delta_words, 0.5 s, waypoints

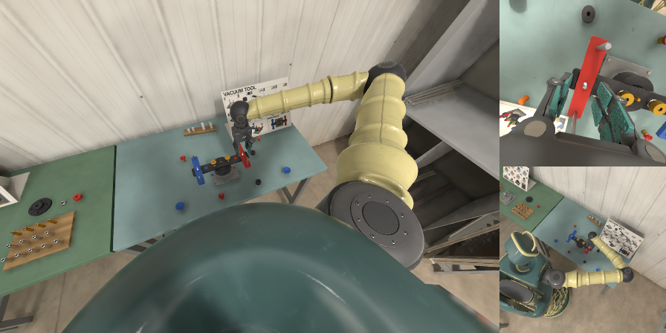R -37 663 541, 0 100 0, -92 0 -39, 46. Base. Head -33 57. Camera 803, 0 84 55, 100 0 0

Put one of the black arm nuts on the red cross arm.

R right 40 up 41 away 61 ccw 7 open 3 B500500500 E500500
